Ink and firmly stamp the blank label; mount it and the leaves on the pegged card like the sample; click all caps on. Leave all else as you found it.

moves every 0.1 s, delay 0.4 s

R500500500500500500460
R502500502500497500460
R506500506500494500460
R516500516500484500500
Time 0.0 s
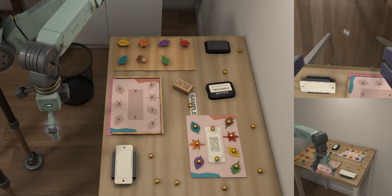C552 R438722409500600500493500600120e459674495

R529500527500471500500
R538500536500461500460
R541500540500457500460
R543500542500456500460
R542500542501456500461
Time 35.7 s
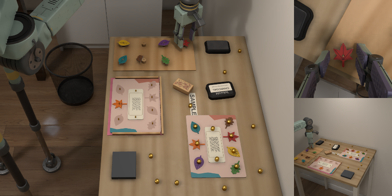C552 R535746514500600500413500450045e448696538

R500500500500500500487
hold
hold
hold
hold
hold
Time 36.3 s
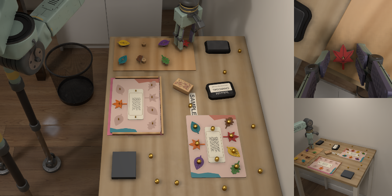C552 R535747514500600500414500450045e448697538

R500495500
R500487500500499500500
R497483494500496500500
R492484483500492500500
R485490468500486500500
R478496455500478500500
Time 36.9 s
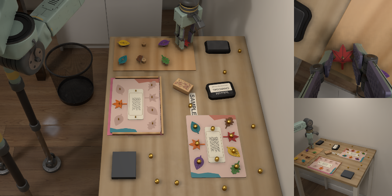C552 R535747514500600500414500450034e448697538

R474499446500473500500
R472500443500472501500
R471500440500472501500
R472500440499471501500
R472500440499471500500
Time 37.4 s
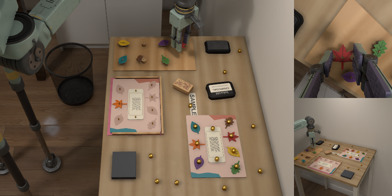C552 R529740502501600500426501433034e447692538

R472500440499471500500e516487486
R475503447499474501500e517490486
R480509458499480501500
R487512473499487500500
R493513487499493500500
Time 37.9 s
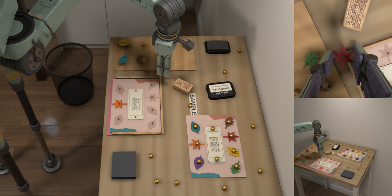C552 R514740471501600501469501405034e450686534

R499509496
R500505499
hold
hold
hold
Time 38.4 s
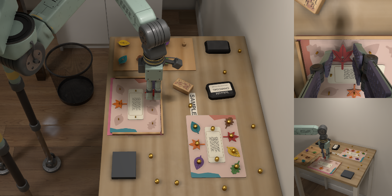C552 R505745452501600500501500400034e456682529

R500503500
R500507501500499500500
R500508501
R500506500
R500504500
R500503500
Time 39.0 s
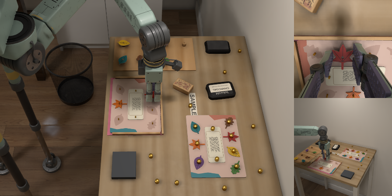C552 R505746452500600500501500400034e456683529

hold
hold
R500500500
hold
R500500500500500500508
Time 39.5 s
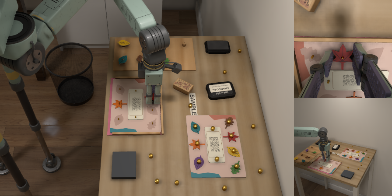C552 R505749452500600500502500400034e457684529

hold
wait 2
R500499501
R499491504
R496480509
R488469526500502500500
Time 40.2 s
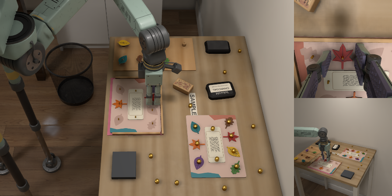C552 R505749452500600500502500400042e457684529

R480465543500504500500
R475476557500504500500
R473491562500504501500e440512529
R472500565500505501500e438520526
R471501566501505501500e437521521
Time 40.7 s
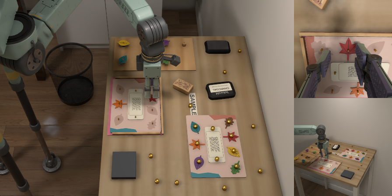C552 R503742457501600500501500400042e451682532

R471500564501505501500e438517514
R472501563501505501500e436503506
R476505555500504500500e445499500
R481510545501503500500e459504499
R489514527
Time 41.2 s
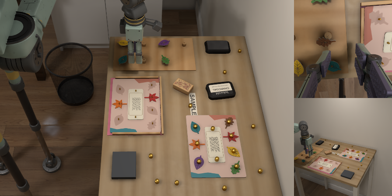C552 R489736489501600499493499400042e419687546

R495514511
R499508501
hold
hold
hold
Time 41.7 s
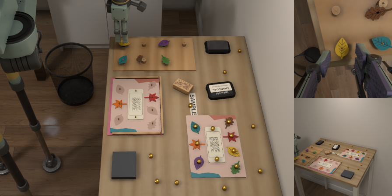C552 R478739515501600500486500401042e395691548

R501506500500502500495
R501512499500503500500
R501513499
R500511499
R500508500
